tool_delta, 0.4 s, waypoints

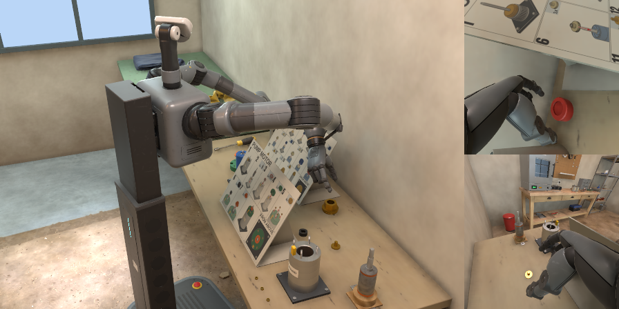R 327 859 1362, 43 86 -25, -49 -1 -87, 50, tips 16 1 124, 28 91 125, 6 44 75, -13 40 67. L 244 998 2048, 19 94 29, -92 6 38, 52, tips 16 1 123, 28 -92 125, 6 -44 75, -13 -41 66. Base. Camera 1857, -1 48 88, 100 2 0

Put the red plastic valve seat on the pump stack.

R500500500500500500499t500500500i500500500m500500500r500500500 L504490513501499502499t500500500i500500500m500499500r500500500 B500500500
